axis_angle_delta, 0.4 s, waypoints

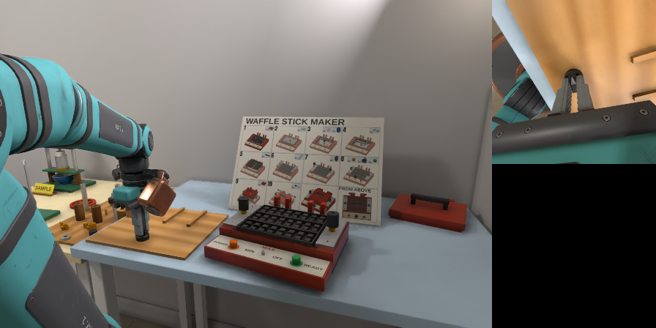R 320 61 29, 0 0 -100, 96 -29 0, 10. Camera -349 -310 368, 96 14 -24, 14 -99 -2

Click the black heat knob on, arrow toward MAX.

position: -0.6 -2.1 3.8; rotation: 0.00 0.00 -1.00 11.1; gripper: 0.0
